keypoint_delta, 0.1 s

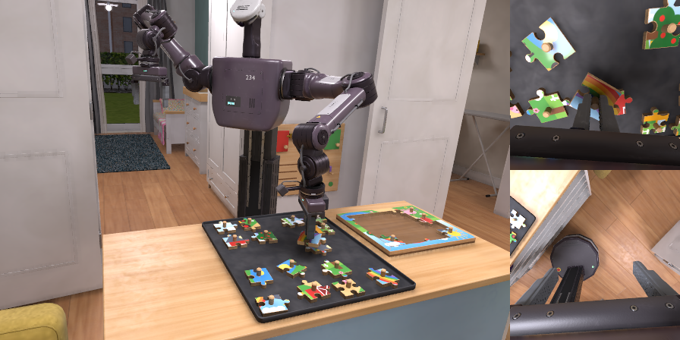R -358 162 1337, 0 100 0, -93 0 36, 110. L 179 467 985, 5 99 9, -13 -8 99, 11. Base. Camera 547, 1 28 96, 100 -5 0

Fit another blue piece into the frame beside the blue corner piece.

R500500500500500499500500499 L505494506491504475488500496 B500500500
